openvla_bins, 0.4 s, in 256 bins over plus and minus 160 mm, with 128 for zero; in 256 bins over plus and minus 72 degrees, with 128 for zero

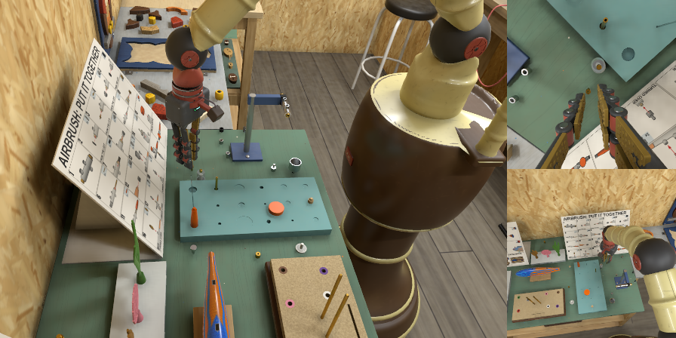R -156 -32 982, -9 72 69, -57 52 -63, 19. Base. Camera 713, 10 -73 -68

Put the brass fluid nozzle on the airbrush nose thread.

128 134 140 128 128 128 36 128 128 128
